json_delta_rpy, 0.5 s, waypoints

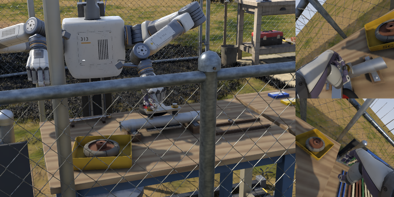R 609 -205 223, 0 0 -100, 100 0 0, 45, tips 15 17 124, 24 76 126, 6 77 125, -10 40 66, -21 39 59. L 587 178 102, 0 0 -100, -94 -34 0, 4, tips 18 -33 106, 18 -60 108, 7 -44 66, -10 -40 59, -21 -40 53. Base. Camera 2090 -86 651, -94 16 -31, 17 98 -2

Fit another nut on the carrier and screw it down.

{"right": {"position": {"x": 0.1, "y": -0.1, "z": 0.0}, "grip": 0.46, "thumb": {"thumb_x": 0.1, "thumb_y": 0.1, "thumb_z": 0.0}, "index": {"index_x": 0.0, "index_y": -0.1, "index_z": 0.0}, "middle": {"middle_x": 0.0, "middle_y": -0.1, "middle_z": 0.0}, "ring": {"ring_x": 0.0, "ring_y": 0.1, "ring_z": -0.7}, "little": {"little_x": 0.2, "little_y": 0.1, "little_z": -0.8}}, "left": {"position": {"x": 2.4, "y": -0.5, "z": -0.3}, "rotation": {"roll": -0.4, "pitch": -0.1, "yaw": -52.2}, "grip": 0.00, "thumb": {"thumb_x": 0.1, "thumb_y": -5.2, "thumb_z": -2.6}, "index": {"index_x": 1.1, "index_y": 7.0, "index_z": -3.7}, "middle": {"middle_x": 0.0, "middle_y": -0.5, "middle_z": -2.7}, "ring": {"ring_x": 0.0, "ring_y": -1.1, "ring_z": -2.4}, "little": {"little_x": 0.2, "little_y": -0.7, "little_z": -1.7}}}
